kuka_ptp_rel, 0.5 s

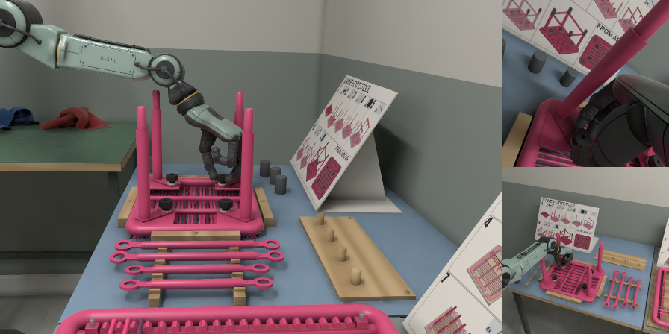R joints 1 20 61 -9 -45 15, 714 -17 56, 0 -1 -100, 98 -20 1, 21, tips 19 35 149, 31 76 151, 8 75 150, -14 48 80. Torso joints 827. Base. Camera 757 -1099 372, 2 96 -27, 100 -1 3

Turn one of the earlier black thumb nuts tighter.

PTP_REL {A1 -3.15, A2 0.83, A3 -1.18, A4 -12.25, A5 -3.96, A6 21.51}
GRIP(1.2)
SET_thumb({thumb_x 4.4, thumb_y 33.6, thumb_z -14.2})
SET_index({index_x -2.8, index_y -20.4, index_z -7.1})
SET_middle({middle_x -1.0, middle_y -15.1, middle_z -8.0})
SET_ring({ring_x 0.0, ring_y 0.0, ring_z -3.7})
